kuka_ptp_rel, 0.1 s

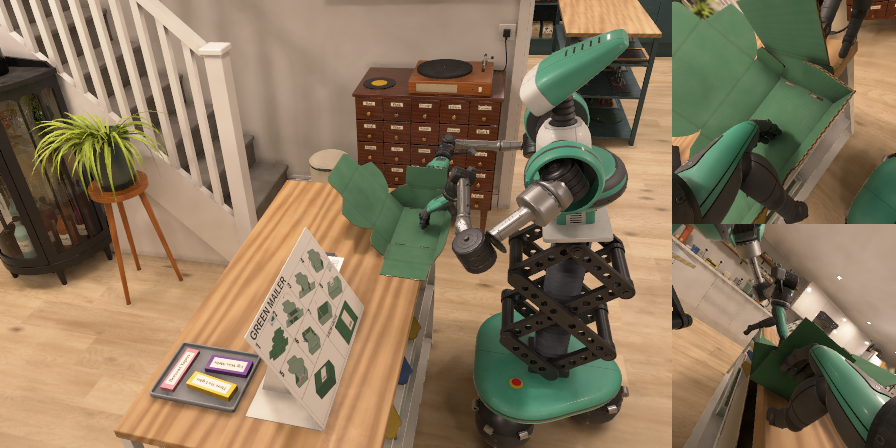R joints 9 47 -6 103 118 -73 -79, 413 -176 849, 6 59 -80, 8 80 60, 56, tips 15 12 125, 21 83 125, 4 82 125, -13 83 121, -28 85 109. L joints 63 36 -76 126 39 -89 62, 376 11 825, -18 7 -98, -92 34 20, 96, tips 15 10 122, 21 -110 120, 3 -111 120, -12 -110 119, -28 -105 102. Torso joints 220. Base. Camera 247 1603 1884, 25 -80 -55, -96 -26 -6

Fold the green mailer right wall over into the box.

R: PTP_REL {A1 0.12, A2 -0.09, A3 -0.13, A4 0.11, A5 -0.13, A6 0.12, A7 0.17}
R: GRIP(56.4)
L: PTP_REL {A1 0.06, A2 -0.18, A3 0.03, A4 -0.36, A5 0.03, A6 0.08, A7 -0.16}
L: SET_thumb({thumb_x 0.0, thumb_y -1.7, thumb_z 0.4})
